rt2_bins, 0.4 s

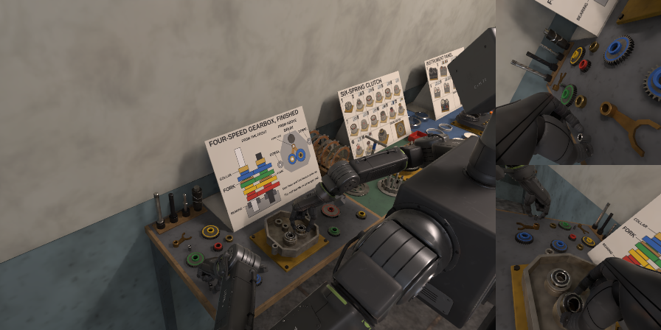R 427 -24 62, -15 19 -97, 77 64 1, 16, tips 14 19 104, 13 57 105, 6 38 53, -8 36 47, -18 35 43. L 447 285 19, 4 24 -97, -98 18 0, 9, tips 12 -24 105, 13 -54 105, 5 -37 62, -8 -34 56, -18 -33 50. Base. Camera -58 611 825, 62 -54 -57, -64 -77 3

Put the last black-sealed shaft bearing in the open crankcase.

0 126 128 127 128 128 128 251 127 128 128 128 128 128 128 128 128 128 128 128 128 128 128 128 128 128 128 128 128 228 128 128 128 128 128 128 128 128 128 128 128 128 128 128 128 128 128 128
